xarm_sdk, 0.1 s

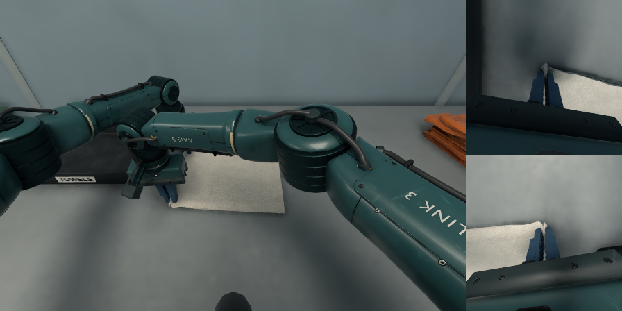R 474 151 818, 7 -8 -99, -1 100 -8, 6. L 656 142 820, 17 -11 -98, 0 -99 11, 5. Base. Head 0 40. Camera 113 -1 1253, 77 0 -64, 0 -100 0
right.set_servo_cartesian([474.3, 150.8, 818.1, -175.2, 3.8, -179.3])
right.set_gripper_position(43)
left.set_servo_cartesian([656.5, 142.5, 820.0, 173.6, -9.6, 1.3])
left.set_gripper_position(41)
base.move(0.0, 0.0, 0.0)
head.move(0.0, 40.1)

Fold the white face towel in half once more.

right.set_servo_cartesian([474.3, 150.8, 814.3, -175.2, 3.5, -179.4])
right.set_gripper_position(44)
left.set_servo_cartesian([656.5, 144.7, 814.7, 173.5, -9.7, 1.8])
left.set_gripper_position(43)
base.move(-0.1, 0.0, 0.0)
